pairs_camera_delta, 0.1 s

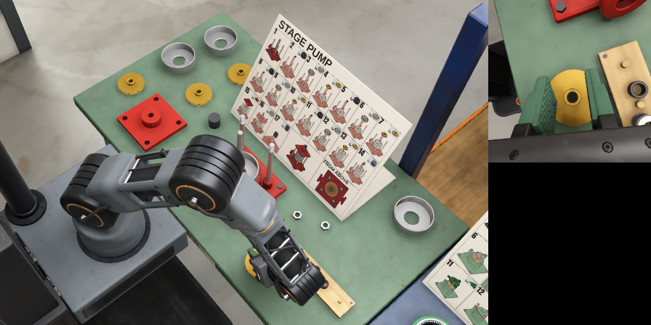R 40 201 1291, -37 -15 92, 86 -42 28, 33. Base. Camera 1254, 2 -53 -85

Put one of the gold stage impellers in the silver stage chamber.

position x=-1 y=+1 z=+3 rotation rx=-0.1 ry=+0.0 rz=+0.0 | base forward=+0 left=+0 turn_left=+0.0
